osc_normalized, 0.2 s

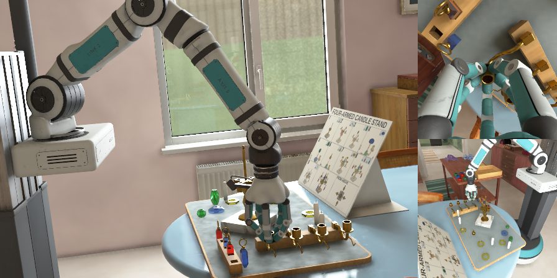R 576 -157 84, -1 4 -100, 100 6 0, 17, tips 0 -16 146, 16 -5 147, 10 14 146, -10 13 147, -15 -5 147. Base. Camera 434 -1369 543, 1 99 -17, 100 -3 -9

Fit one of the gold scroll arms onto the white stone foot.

[0.000, 0.002, 0.085, 0.000, 0.000, 0.000, 0.97, 0.000, 0.000, 0.000, 0.000, 0.000, 0.000, 0.004, -0.003, 0.006, 0.000, 0.000, 0.000, 0.000, 0.000, 0.000, 0.000, 0.000, 0.000]
